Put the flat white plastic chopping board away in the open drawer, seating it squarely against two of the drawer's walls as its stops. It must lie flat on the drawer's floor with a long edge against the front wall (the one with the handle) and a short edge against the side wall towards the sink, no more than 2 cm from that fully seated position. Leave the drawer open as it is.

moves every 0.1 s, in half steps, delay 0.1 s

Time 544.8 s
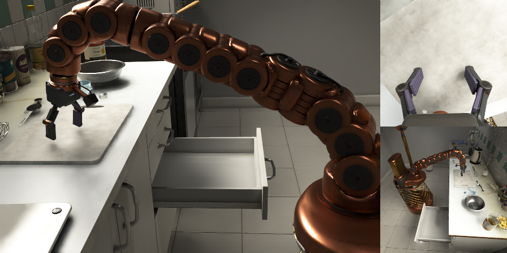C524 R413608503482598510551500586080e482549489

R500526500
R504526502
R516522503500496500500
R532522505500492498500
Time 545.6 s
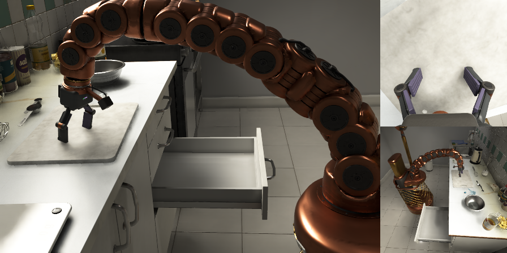C524 R421611504480598508544502590083e491539488

R581520515504484496500
R583520515504482494500
R581520515504482494500
R583520517504482494500e550476494
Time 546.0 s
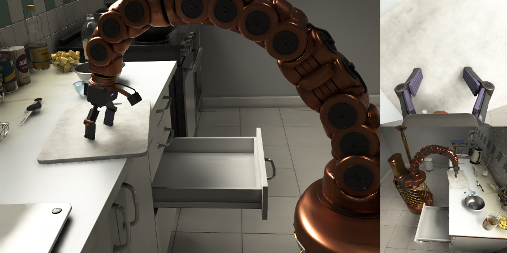C524 R436611507478597505533502594082e503529487

R579522515504482496500
R577520517504484496500
R565522511504486494500
R544520510504490496500
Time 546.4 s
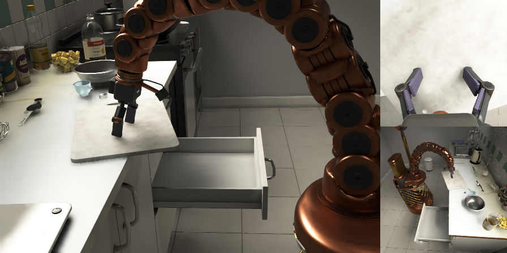C524 R452611509478597503521502598082e515523488

R526520507
hold
hold
R506504504504500498510
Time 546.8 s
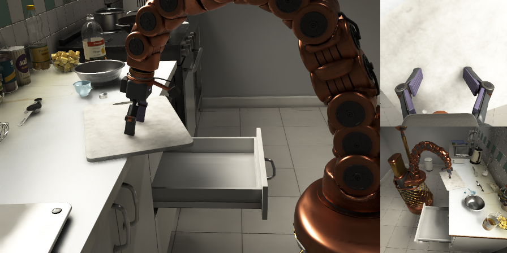C524 R457611510478598502517502598081e519521489

R508486506502504498503
R510470510494514502500
R515464515486526507495
R523472523478536509500
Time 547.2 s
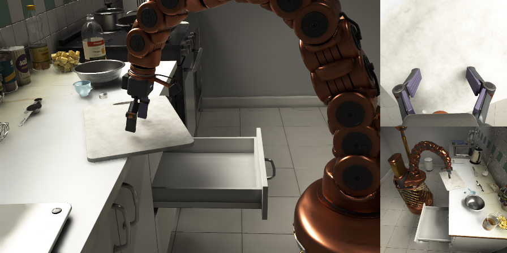C524 R459608511479598501521504598085e521519490

R527482525472542511496
R529486529470546511500
R529488527470546511497
R529488527470546511500
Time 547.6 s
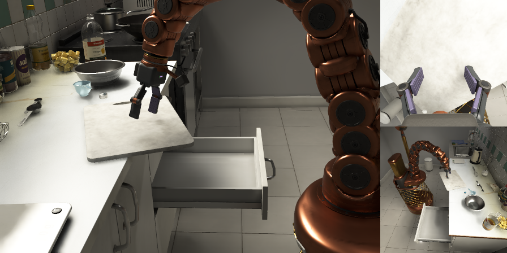C524 R464604516470595491547523585079e531516499

R529490527470546511496
R529488529470546511500
R529488529471546513496
R531490529471544513500
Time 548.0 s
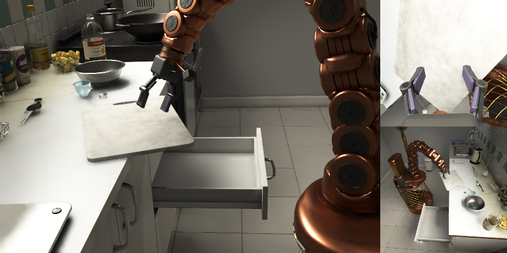C524 R470601522457589483569544558072e543515508

R535494527471538517495
R547506528473526527500e598528558
R557518526478514539494e623554575
R559522524482504545500e636578584
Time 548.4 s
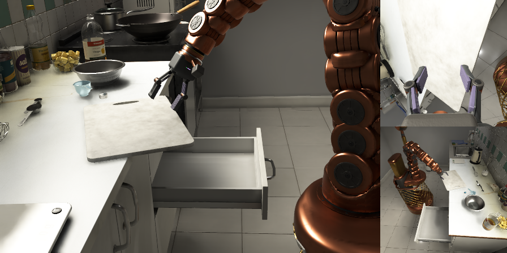C524 R478601528440577479573563527065e560518518

R555524518484500547500e632602587
R541534512484500549500e616626583
R524540507482498549496e595648580
R504540504484498547500e567656569
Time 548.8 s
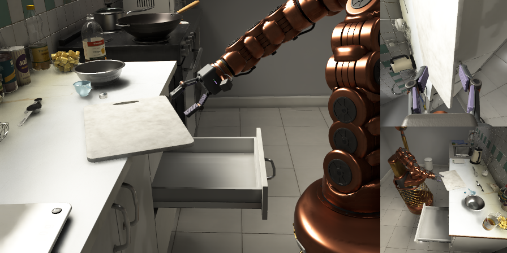C524 R489606531417549473546587516060e588540535

R492532498484498545500e540650554
R478524491486500543491e514636539
R459516488488500539500
R443510480489500530485
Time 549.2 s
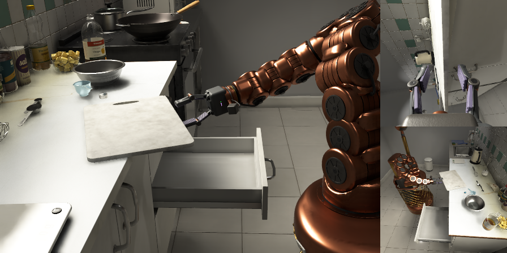C524 R488613531406515469515599505053e598571547

R437506479495500516500
R441502478498500506491
R455498482
R471498487
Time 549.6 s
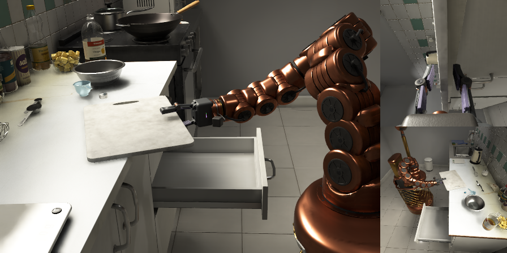C524 R476614528405500468500600500035e586582550

R486498493
hold
hold
R502500500500500500465
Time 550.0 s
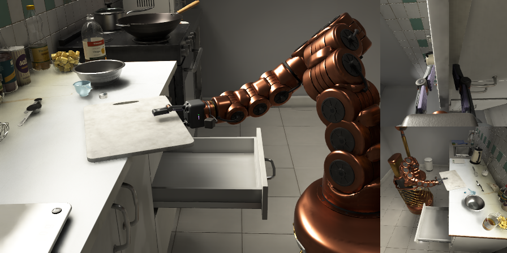C524 R472614526405500468500600500035e582582550

Re486482507
R500500500
hold
hold
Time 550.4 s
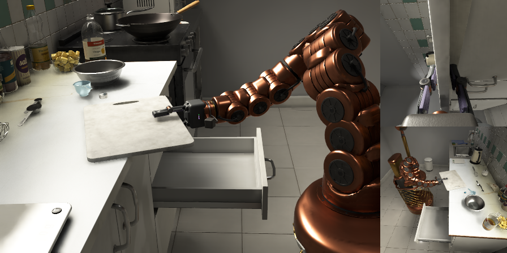C524 R472614526405500468500600500021e581580551

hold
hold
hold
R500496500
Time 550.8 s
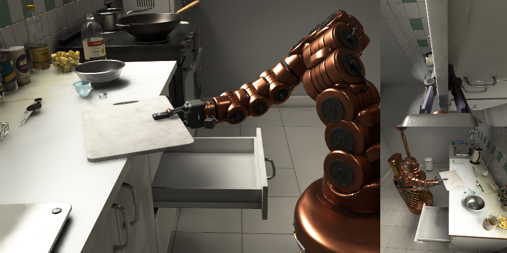C524 R472615526405500468500600500010e581580551

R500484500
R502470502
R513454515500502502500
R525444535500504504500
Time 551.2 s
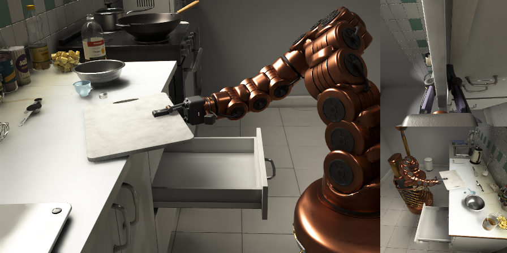C524 R472611527405503468503600501010e581577550

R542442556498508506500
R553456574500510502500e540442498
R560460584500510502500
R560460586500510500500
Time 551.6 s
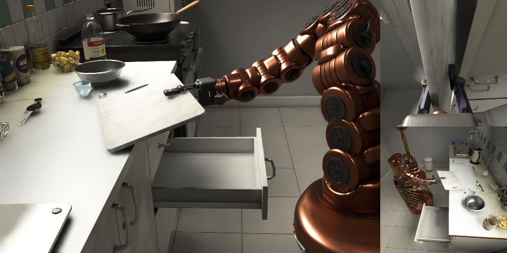C524 R482601539404503473503600501020e588564549

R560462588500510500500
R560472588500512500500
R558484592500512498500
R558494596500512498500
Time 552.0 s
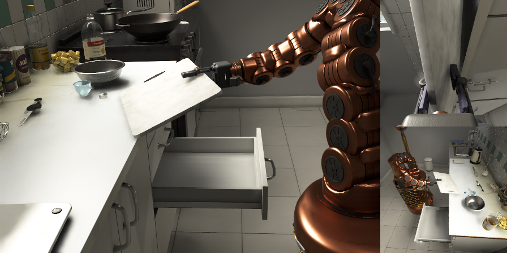C524 R494595556402506479506600501026e596553549

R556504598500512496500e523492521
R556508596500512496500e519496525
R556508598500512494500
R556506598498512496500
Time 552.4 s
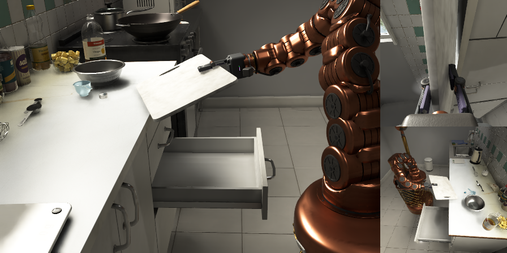C524 R506596576402512486512599501017e600550553

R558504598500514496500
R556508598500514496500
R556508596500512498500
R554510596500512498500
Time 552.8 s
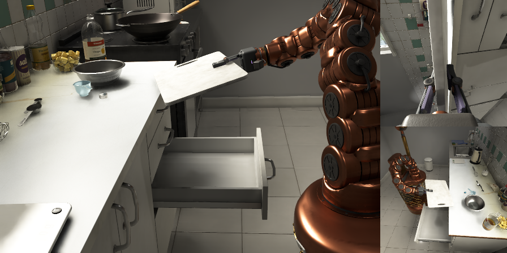C524 R519598596402519493519598500011e604550558

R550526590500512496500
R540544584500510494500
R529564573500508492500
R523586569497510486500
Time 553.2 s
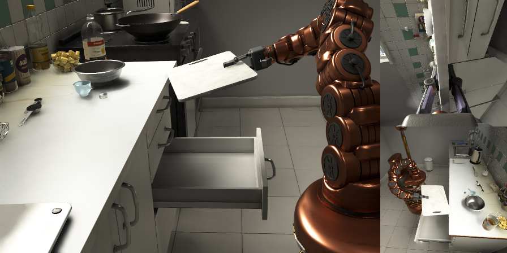C524 R528604613403523497523597501012e605555566

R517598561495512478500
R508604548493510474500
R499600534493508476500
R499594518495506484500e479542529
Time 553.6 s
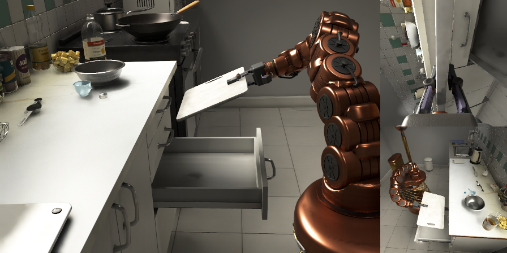C524 R531625625406534500534594498015e602568576

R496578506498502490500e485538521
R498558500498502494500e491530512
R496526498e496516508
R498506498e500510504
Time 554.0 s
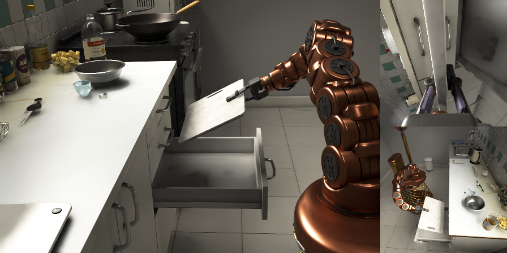C524 R531640626410543501543590496010e598576580

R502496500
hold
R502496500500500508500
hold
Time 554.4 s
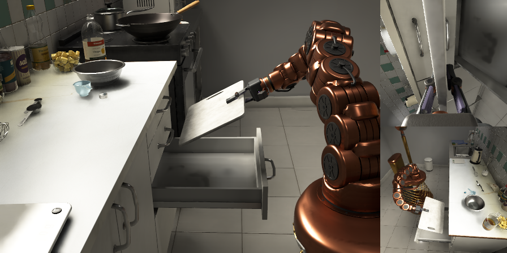C524 R531641626410543501543590496010e598576580

hold
R496514498
R492538498502500506500
R486566499
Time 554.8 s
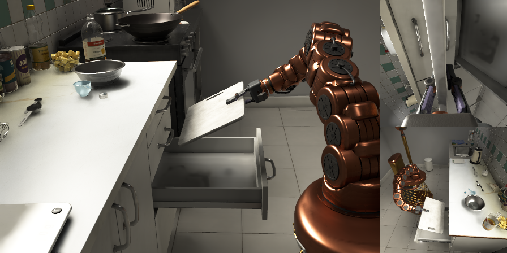C524 R530644626409542501542591496010e598578580

R484580501
R482594501
R480592499500500502500
R482592499
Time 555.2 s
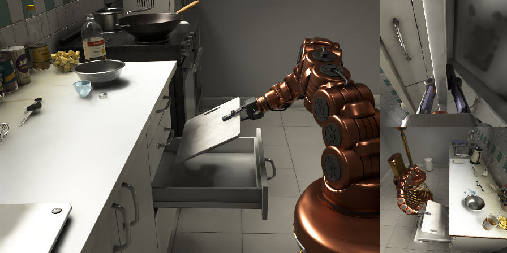C524 R526661626409541502541591496010e593592583

R480590501
R478592501
R470586499500500504500
R470576499
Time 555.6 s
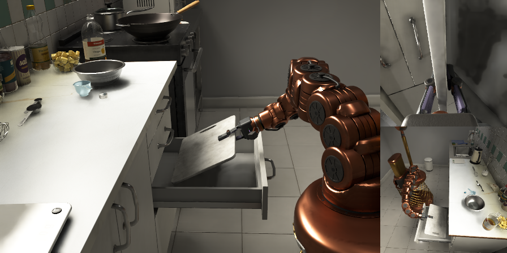C524 R521682627409542501542591496010e586609585

R468564499
R480544501
R490524500500500500513
R500510498e510502510
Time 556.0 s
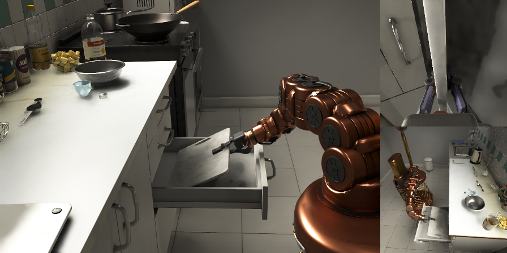C524 R516695627410543501543590496010e580624586

R504504498500502500527
R508504500500504496500
R502504498502502490528
R498506498502502488500
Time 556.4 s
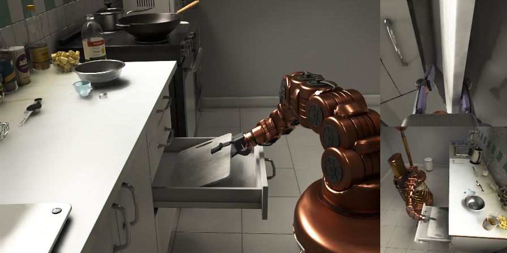C524 R516696627411545503545589496040e580623587

R494508498501504486527
R492512500501504486500
R490514500501502484525
R486520499499502484500
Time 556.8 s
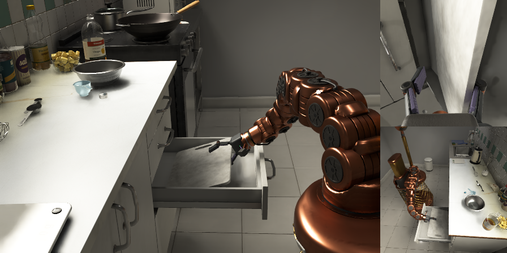C524 R515699627415553505553585495075e578620586

R486522501501504484517
R490526496501504484500
R492524490501502486500
R499520484500502490500
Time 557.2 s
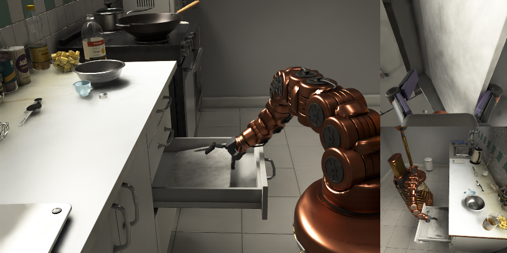C524 R512704626421561507561579494096e572619586

R503512476500502492500
R507506470
R511504464
R515502463
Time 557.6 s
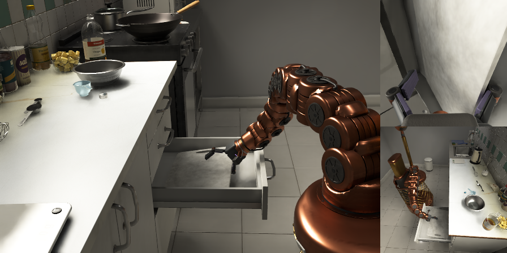C524 R513707621423564508563577494096e571618584

R519498465500500494500
R523498467498500490500
R523500471498500488500
R525502477497500486500
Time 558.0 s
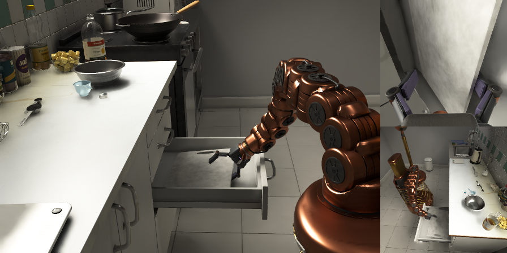C524 R517708615425566507566575494096e573614582

R527504481497500482500
R527502485499500482500
R526496489499500482500
R522492495497500484500
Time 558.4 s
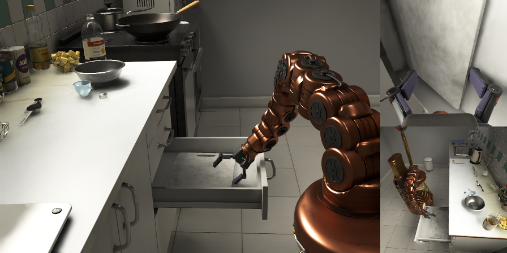C524 R522708611433574507573568493096e575609581

R516488497498498488500
R506476498
R496468500500500500500
R494476500
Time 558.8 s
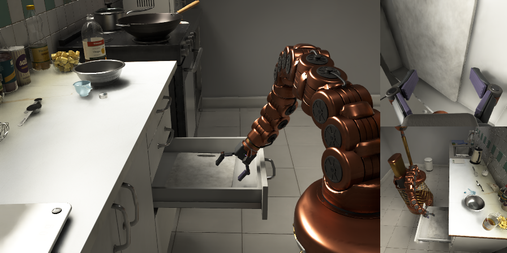C524 R525705610438578506578562493096e575603581

hold
hold
R502500502
hold
R488500506500504502460
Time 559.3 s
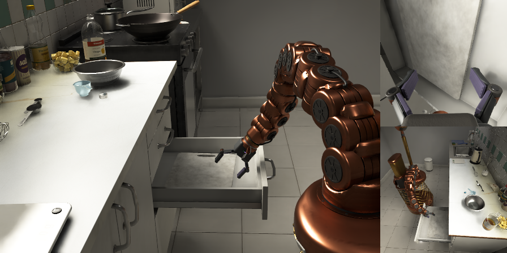C524 R524703610437578506577563493096e575600581

R465502513500508504460
R437506525502514506460
R413506536502522508460
R400506540502526510460
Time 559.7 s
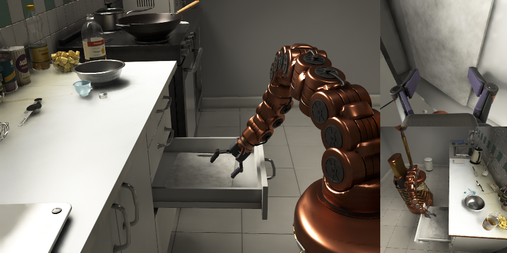C524 R518703613436576510575565489086e570603581

R394508544504528510460
R392510545504528510460
R392510543504526510460e409538484
R392508543504522506460
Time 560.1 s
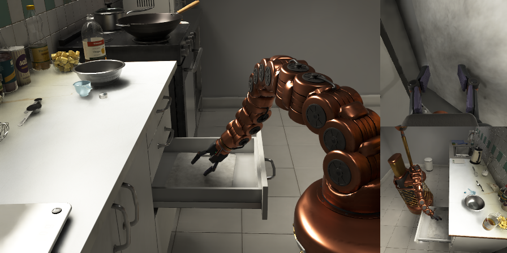C524 R496705622434572522568570476051e552610577

R395514536502516502460
R397516530502512502467
R405520526502510502500
R425524519502508502500
